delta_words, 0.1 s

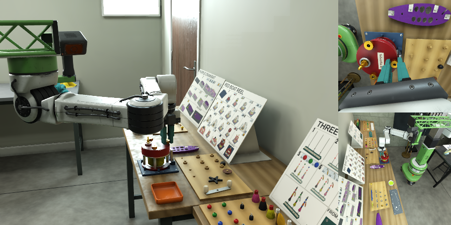R -11 453 1196, 0 100 0, 90 0 43, 19. Base. Camera 564, 0 27 96, 100 1 0

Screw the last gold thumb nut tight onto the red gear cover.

R right 0 ccw 3 open 10 B500500500
